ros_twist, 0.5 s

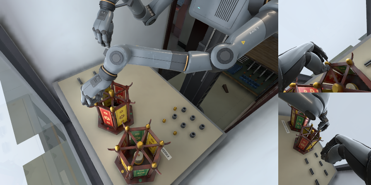R 575 -200 336, 0 1 -100, 87 50 0, 0, tips 17 41 123, 24 53 125, 6 50 124, -13 41 61. L 750 -21 242, 6 -1 -100, -100 6 -6, 18, tips 17 -30 123, 25 -64 125, 6 -64 125, -13 -40 66. Base. Camera 827 353 748, -39 -47 -79, -80 60 4

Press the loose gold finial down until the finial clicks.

right_twist: {linear: {x: 0.000, y: 0.000, z: 0.000}, angular: {x: 0.00, y: 0.00, z: 0.00}}
right_gripper: {position: 0.000}
right_thumb: {thumb_x: 0.000, thumb_y: 0.000, thumb_z: 0.000}
right_index: {index_x: 0.000, index_y: 0.000, index_z: 0.000}
right_middle: {middle_x: 0.000, middle_y: 0.000, middle_z: 0.000}
right_ring: {ring_x: 0.000, ring_y: 0.000, ring_z: 0.000}
left_twist: {linear: {x: 0.001, y: 0.002, z: 0.013}, angular: {x: 0.00, y: 0.00, z: 0.00}}
left_gripper: {position: 0.004}
left_thumb: {thumb_x: 0.001, thumb_y: -0.009, thumb_z: -0.001}
left_index: {index_x: 0.000, index_y: 0.010, index_z: 0.000}
left_middle: {middle_x: 0.000, middle_y: 0.011, middle_z: -0.001}
left_ring: {ring_x: 0.000, ring_y: 0.002, ring_z: 0.000}
cmd_vel: {linear: {x: 0.000, y: 0.000}, angular: {z: 0.000}}
